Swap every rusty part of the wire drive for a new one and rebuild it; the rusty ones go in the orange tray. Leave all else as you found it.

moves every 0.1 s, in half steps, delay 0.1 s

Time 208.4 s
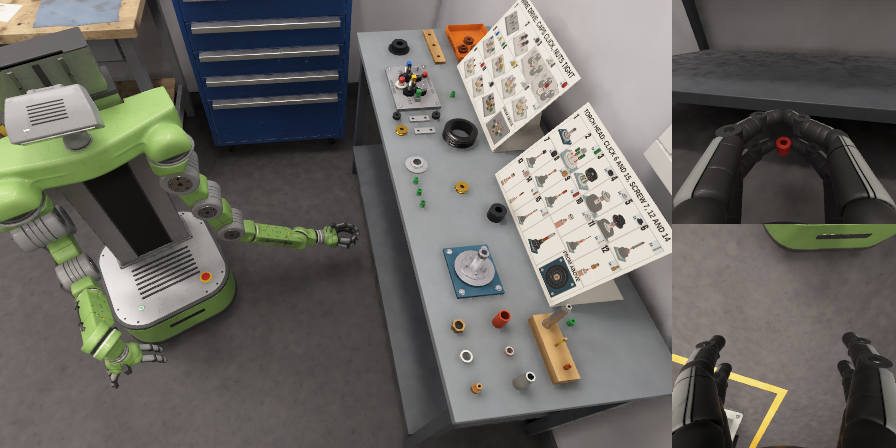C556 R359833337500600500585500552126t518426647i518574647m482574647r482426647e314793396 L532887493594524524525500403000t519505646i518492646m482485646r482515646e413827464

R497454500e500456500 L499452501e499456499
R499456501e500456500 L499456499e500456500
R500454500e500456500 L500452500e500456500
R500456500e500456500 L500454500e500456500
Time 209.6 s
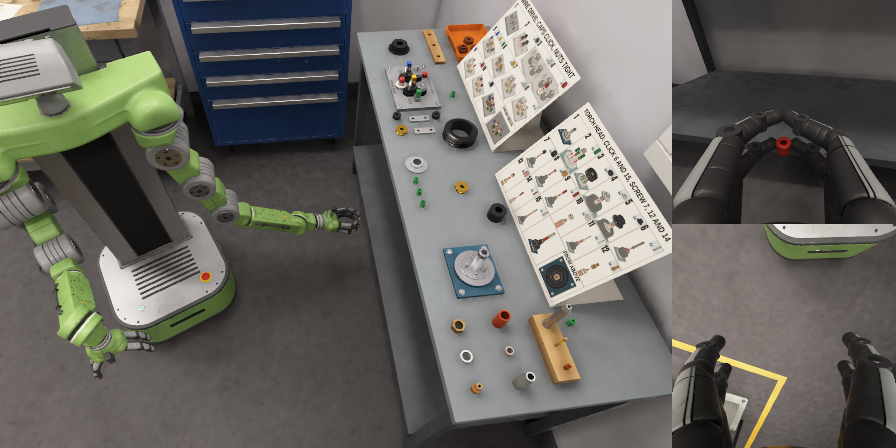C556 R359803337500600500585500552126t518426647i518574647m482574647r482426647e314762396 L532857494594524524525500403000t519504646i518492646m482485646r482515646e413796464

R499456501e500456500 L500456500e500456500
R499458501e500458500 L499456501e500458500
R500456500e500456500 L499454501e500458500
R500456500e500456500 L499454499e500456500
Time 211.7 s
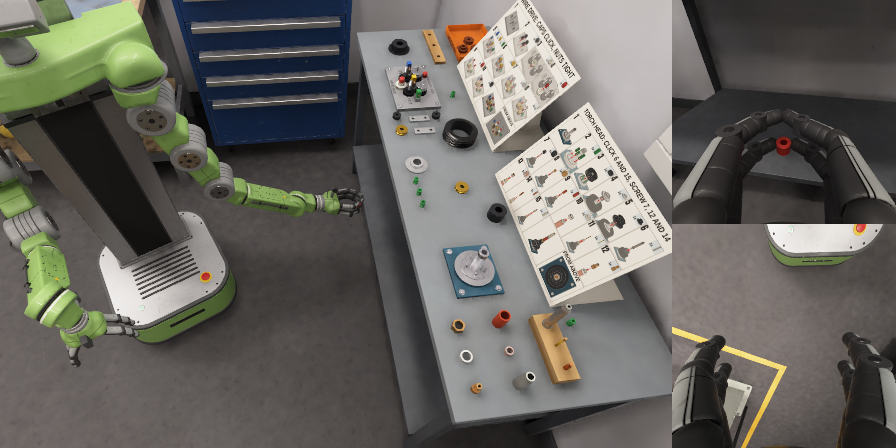C556 R359773337500600500585500552126t518426647i518574647m482574647r482426647e314732396 L532828493594524524525500403000t519505646i518492646m482485646r482515646e414765464

R497470500e500470500 L499468501e500468500
R499462501e500462500 L499460501i500503499e500462500
R499454501e500456500 L499452499e496458498
R499446501e501452499 L497446500e492458497
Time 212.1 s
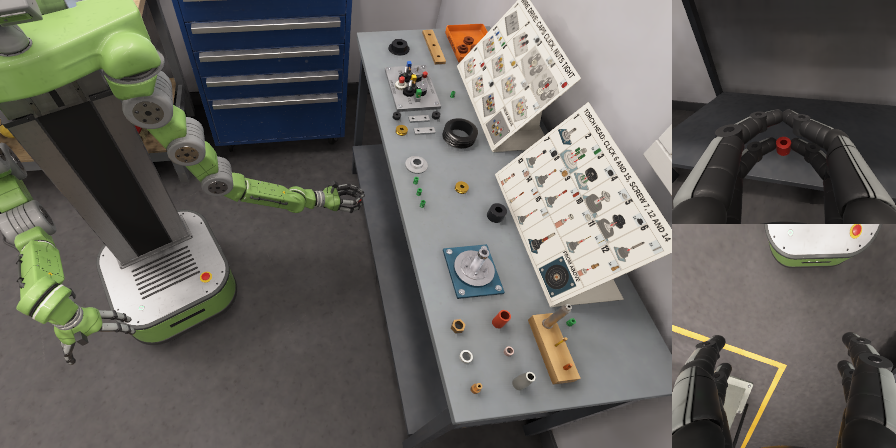C556 R359766337500600500585500552126t518426647i518574647m482574647r482426647e314726396 L532820494594524524525500403000t519505646i518492646m482485646r482515646e414758464

R497444500e501450499 L497442500e490458498
R497448500e501450499 L499444501e494456500
R497454500e500454500 L500452500e501454501
R499454501e500454500 L499454501e500456500
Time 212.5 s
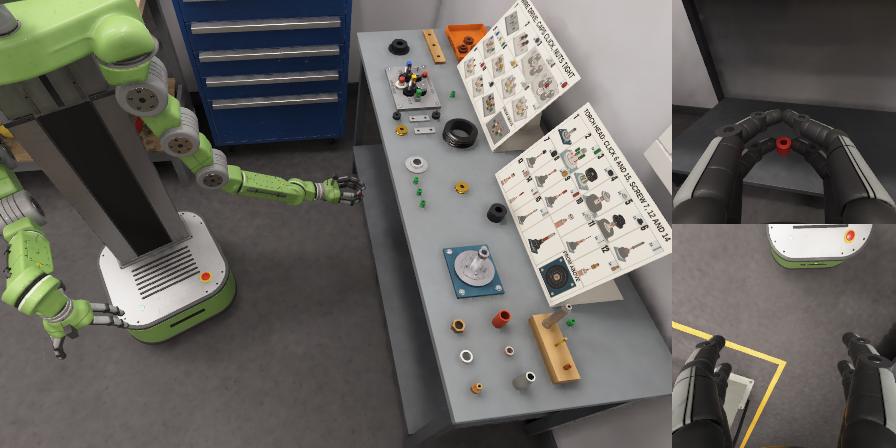C556 R359755337500600500585500552126t518426647i518574647m482574647r482426647e314715396 L531809493594524524525500403000t519504646i518491646m482485646r482515646e412749463

R499456501e500456500 L499456501e501456501
R499456501e500456500 L497456500e501456501
R497456500e500456500 L499454499e500456500
R497452500e500454500 L499452499e499456499
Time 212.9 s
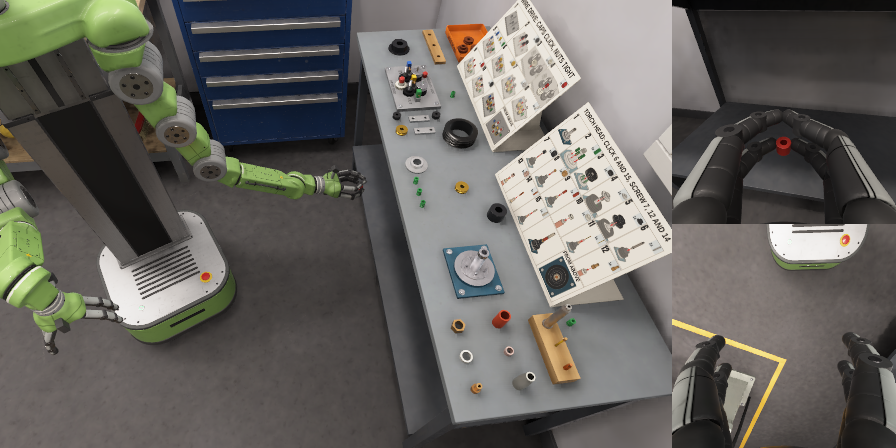C556 R359746337500600500585500552126t518426647i518574647m482574647r482426647e314706396 L532800493594524524525500403000t519504646i518491646m482485646r482515646e413740464

R499456501e500456500 L499454501e501456501
R499456501e500456500 L499454501e500456500
R499458501e500458500 L499456501e500456500
R497454500e500456500 L499454501e500456500
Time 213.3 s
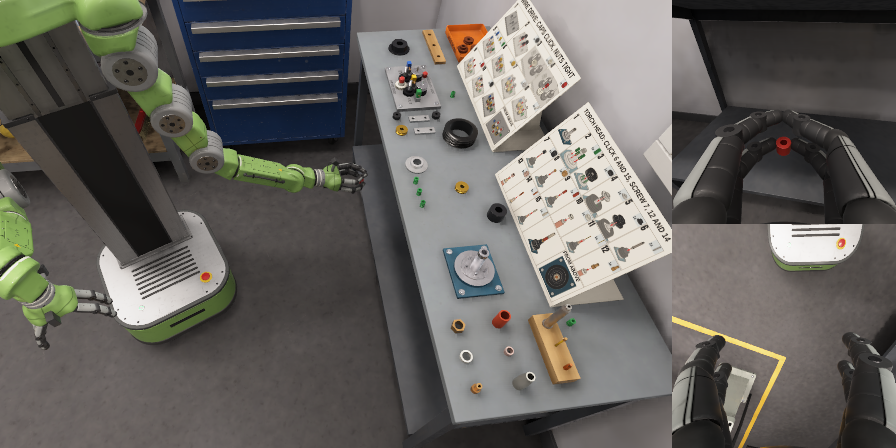C556 R359736337500600500585500552126t518426647i518574647m482574647r482426647e314696396 L532790493594524524525500403000t519504646i518491646m482485646r482515646e413730464

R497452500e501456499 L499452501e499456499
R497456500e500456500 L497454500e500456500
R497456500e500456500 L497454500e500456500
R499454501e500456500 L499452501e500456500
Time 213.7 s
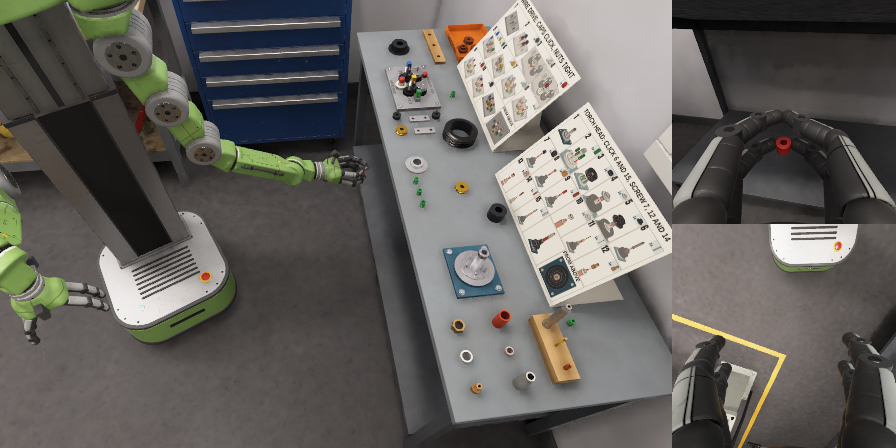C556 R359727337500600500585500552126t518426647i518574647m482574647r482426647e314687396 L531781493594524524525500403000t519504646i518491646m482485646r482515646e412721464

R499454501e500456500 L499454501e500456500
R497456500e500456500 L497454500e500456500
R497454500e500454500 L499452499e500456500
R497456500e500456500 L500454500e503456500
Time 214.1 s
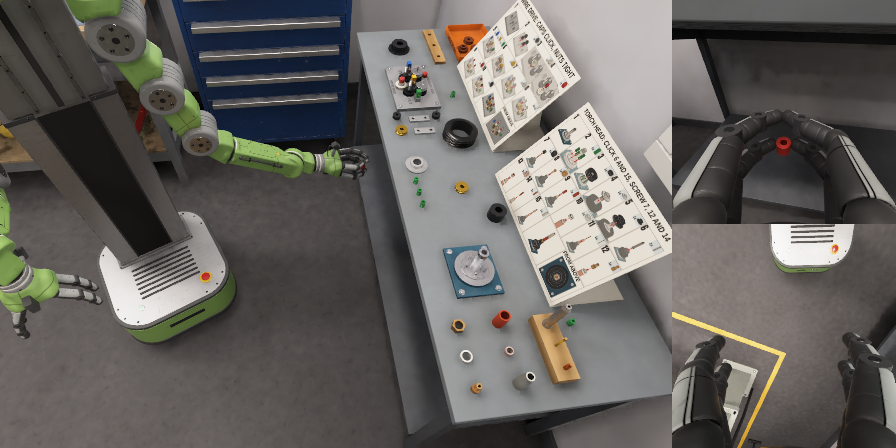C556 R359717337500600500585500552126t518426647i518574647m482574647r482426647e314678396 L532771493594524524525500403000t519504646i518491646m482485646r482515646e412712464

R499458501e500458500 L499456501e503456500
R499456501e500458500 L499454501e500456500
R497454503e500456500 L497454500e499456499
R496456501e500456500 L497454500e500456500
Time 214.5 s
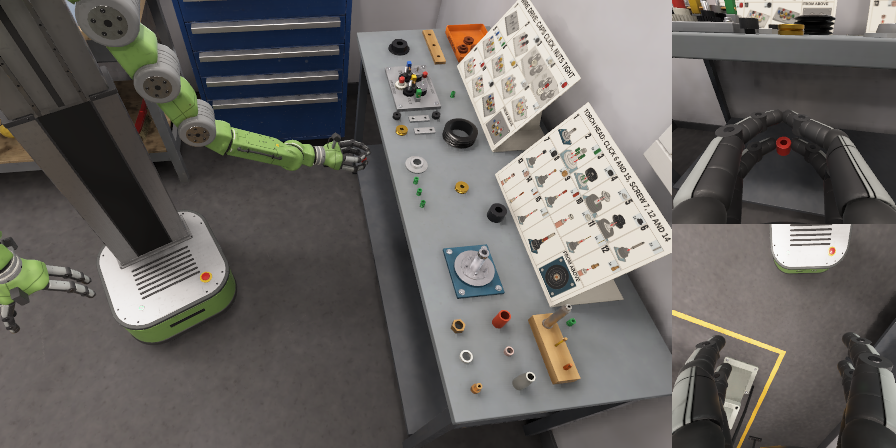C556 R359708337500600500585500552126t518426647i518574647m482574647r482426647e314668395 L532762494594524524525500403000t519504646i518491646m482485646r482515646e413702464

R497458500e500458500 L497456500i500504499e503456500
R497462500e500460500 L499460501e507454502
R497468500e499464501 L499468501e513454502
R497478503e499474501 L499476501i500504498e508468503
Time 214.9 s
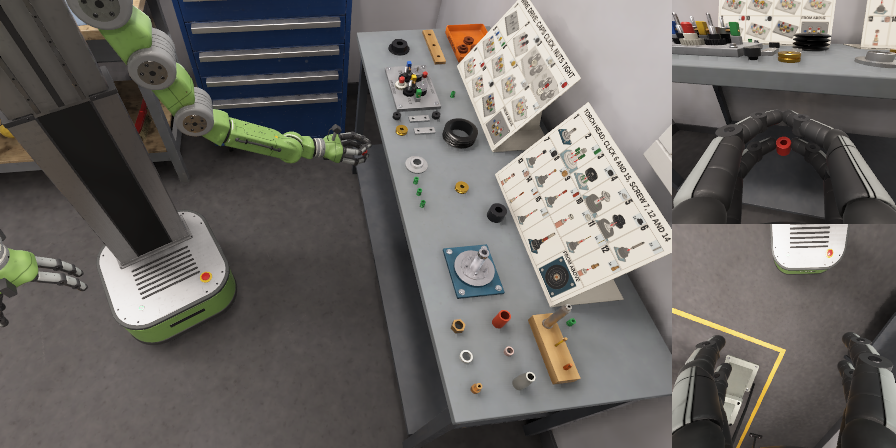C556 R359700337500600500585500552126t518426647i518574647m482574647r482426647e314659396 L532754493594524524525500403000t519505646i518492647m482485646r482515646e413693464

R499486501 L499484501e503484500
L497492500e497496500
R497496500
hold
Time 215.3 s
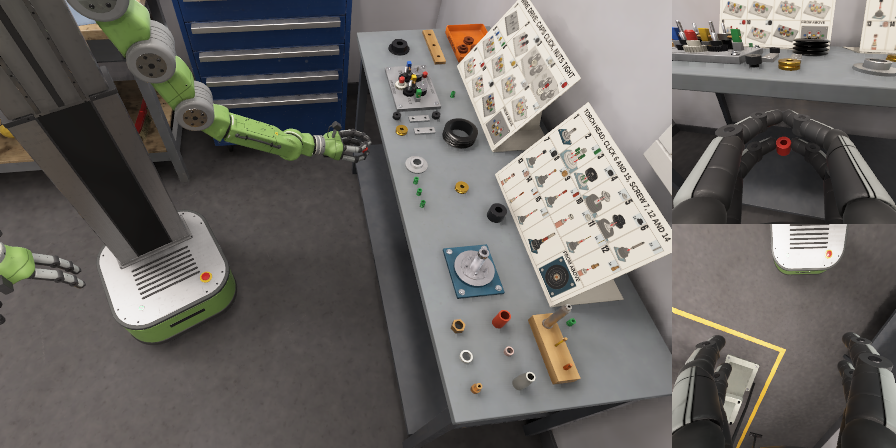C556 R359698337500600500585500552126t518426647i518574647m482574647r482426647e314656396 L532752493594524524525500403000t519505646i518492646m482485646r482515646e414688464

hold
L490488501498500513500
L482484498494500524500
L482486495493502522500
L488490492496502517500
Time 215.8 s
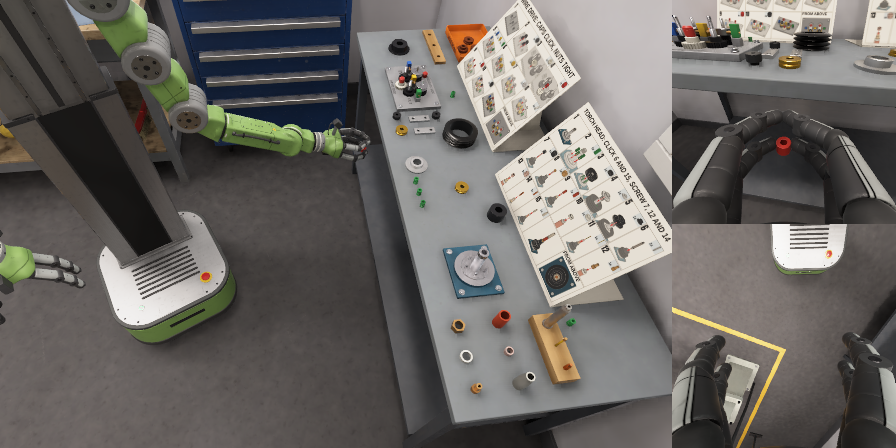C556 R359697337500600500585500552126t518426647i518574647m482574647r482426647e314656396 L530751493591533524525501403000t519505646i518492646m482485646r482515646e409690463

L490488495498500513500
L492488497498498510500
L492488497498500510500
L490488498497500511500
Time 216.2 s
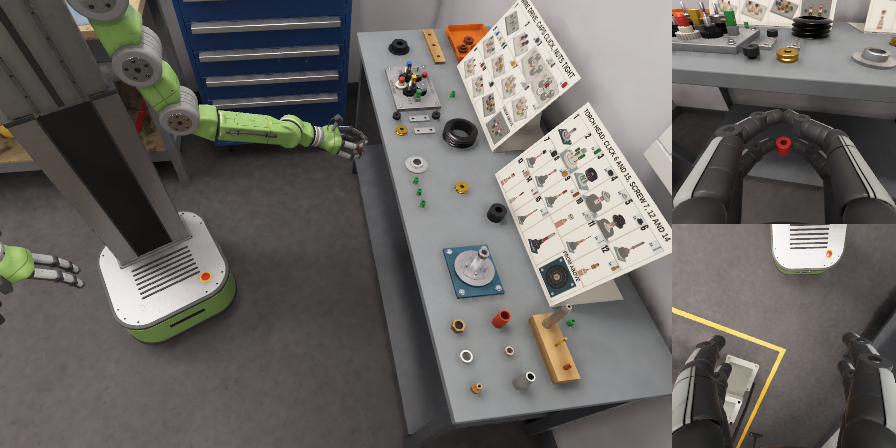C556 R359697337500600500585500552126t518426647i518574647m482574647r482426647e314656396 L528749492587543522524501403000t519505646i518492646m482485646r482515646e404690461

L492488500497500511500
L490490498498502513500
L490490495498502510500
L492490494498502510500
